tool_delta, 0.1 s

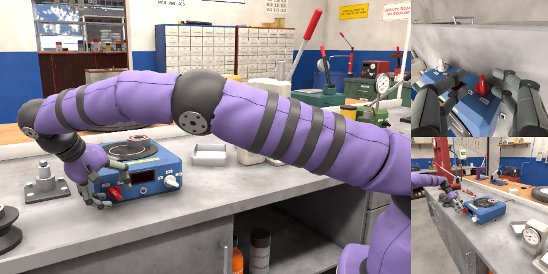R -218 329 739, 37 79 48, -71 58 -40, 44, tips 18 -30 147, 18 30 147, -18 30 147, -18 -30 147. Camera 391, 0 26 97, 100 0 0

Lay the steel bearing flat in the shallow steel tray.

R495486480500500500500t500500500i500500500m500500500r500500500
